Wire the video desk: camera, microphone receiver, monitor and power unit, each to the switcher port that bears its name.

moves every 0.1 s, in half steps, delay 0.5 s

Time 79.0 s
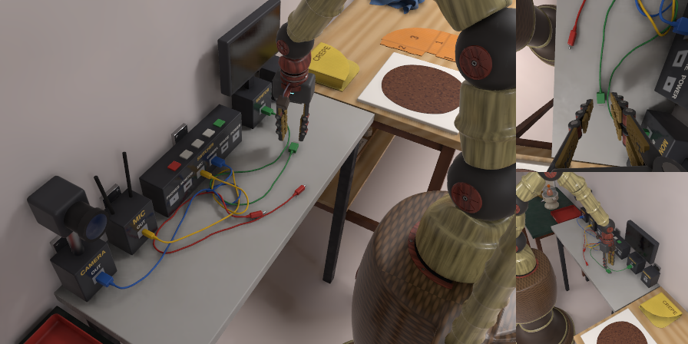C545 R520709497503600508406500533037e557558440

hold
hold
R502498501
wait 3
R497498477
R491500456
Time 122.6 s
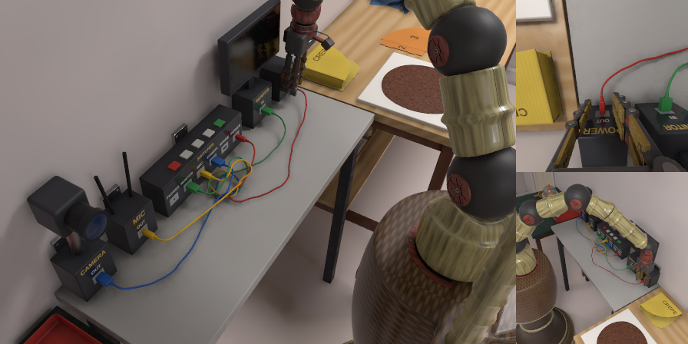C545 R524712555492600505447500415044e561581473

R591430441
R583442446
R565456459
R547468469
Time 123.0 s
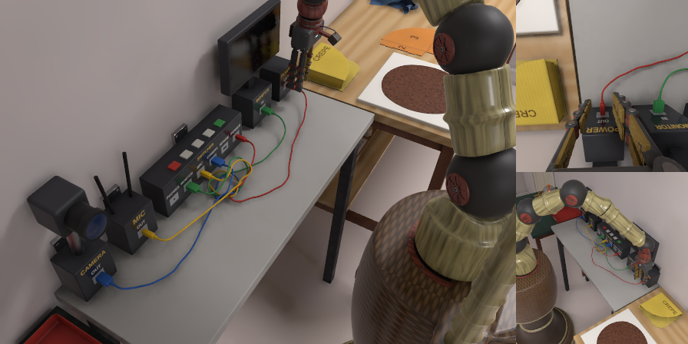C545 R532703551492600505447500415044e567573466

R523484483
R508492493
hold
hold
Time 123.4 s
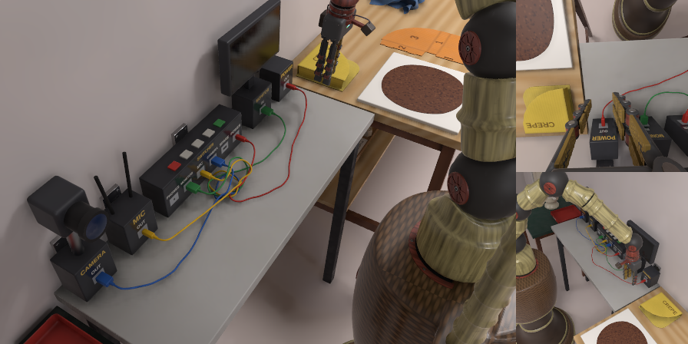C545 R547692541492600506447500415044e575563457

hold
hold
hold
hold
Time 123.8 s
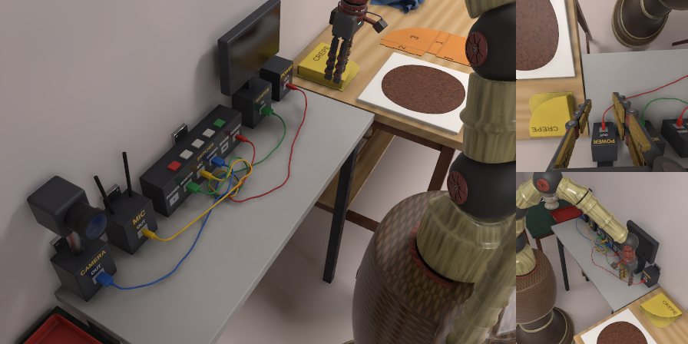C545 R551689539492600505447500415044e578559453

hold
hold
hold
hold
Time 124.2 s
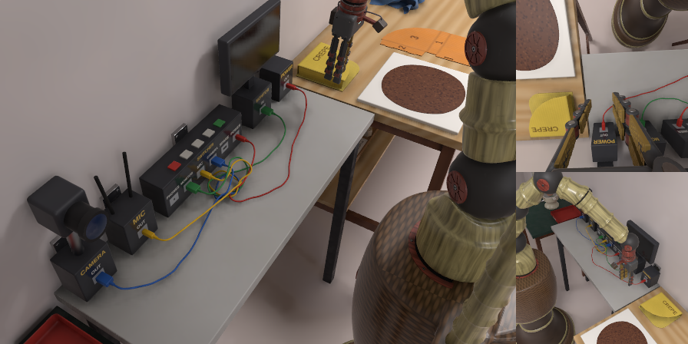C545 R552689539493600505447500415044e578559453

hold
hold
hold
hold
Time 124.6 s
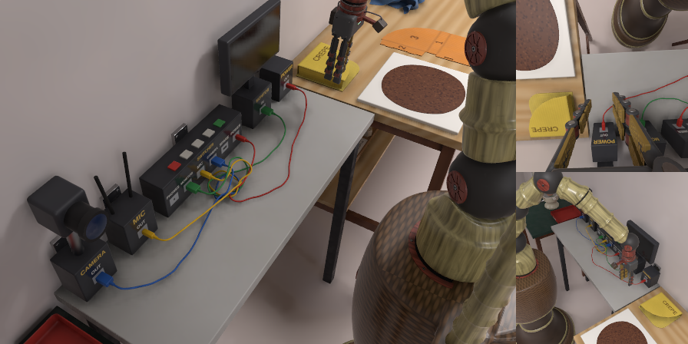C545 R551689539493600505447500415044e578559453

done
